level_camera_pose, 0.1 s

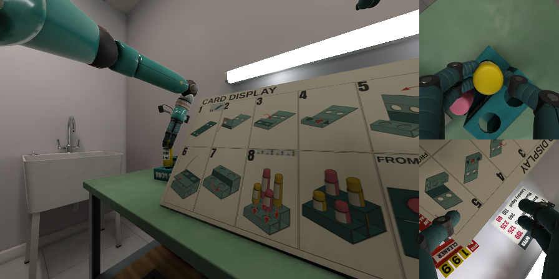R 241 -161 164, -7 55 83, -51 -74 44, 73, tips 0 -46 146, 12 44 146, -12 45 147. L -162 15 546, -33 94 -8, -24 0 97, 26, tips 0 22 145, 12 -20 146, -12 -23 146. Base. Head 40 0. Camera 153, 0 0 100, 100 0 0
R560460291493555583449426544073t500500500i500500500m500500500 L460504387467594492476500597026t500500500i500500500m500500500 B500500500 E500500

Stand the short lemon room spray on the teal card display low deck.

Rt500499500i500501500m500499500 L459505387467594492476500597011t500478491i500517494m500520493 E500501
